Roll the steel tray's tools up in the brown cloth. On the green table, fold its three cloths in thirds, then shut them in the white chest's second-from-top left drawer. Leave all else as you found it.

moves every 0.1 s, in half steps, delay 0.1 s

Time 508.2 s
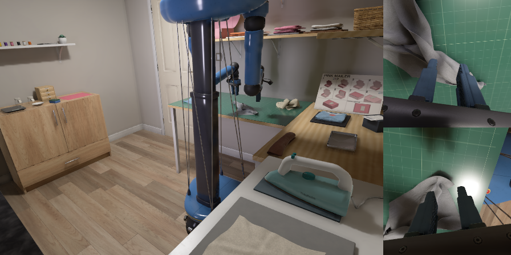C521 R623614671505600506460508409032e590573594 L588611719506599508446497584032e520571672

R498516504500522500500 L497516469500534503500
R498518504498522501500 L497520469500536503500
R497518505500520503500 L497520469500536503500
R497518505501520502500 L494520468500534503500
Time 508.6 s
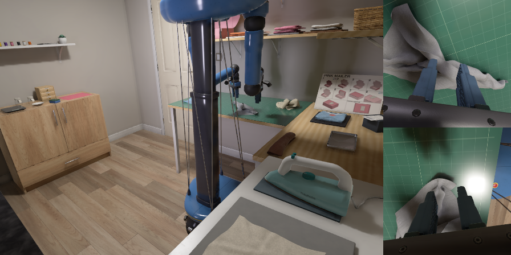C521 R622618672505600505444507418032e591573595 L587616711506600506474495596032e515572668

R498518504500522500500 L495520470500534503500
R498518504498522501500 L495520470500536503500
R497516505500522503500 L496522467500536503500
R497518505500522503500 L497522469500534503500
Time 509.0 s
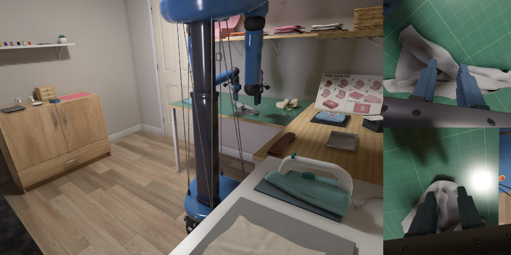C521 R622621673505600504432506427032e591573596 L586620705506600505498495600032e512572666

R497518505500520500500 L495520470500534503500
R497518505500520500500 L494520468500534503500
R497518505498522501500 L497520469500534503500
R498518504500522503500 L495520470500536503500
